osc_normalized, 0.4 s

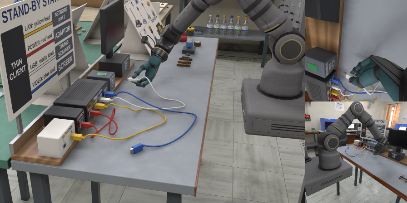R 552 14 64, 56 82 -12, -11 -7 -99, 4, tips 13 30 104, 19 46 105, 3 47 105. Base. Camera 301 1201 552, 14 -89 -43, -99 -16 2

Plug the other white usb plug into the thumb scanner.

[0.006, 0.002, -0.017, 0.012, -0.006, 0.003, 1.00, -0.002, -0.036, 0.013, -0.002, 0.011, 0.008, -0.003, 0.010, 0.003, 0.000, 0.000, 0.000]
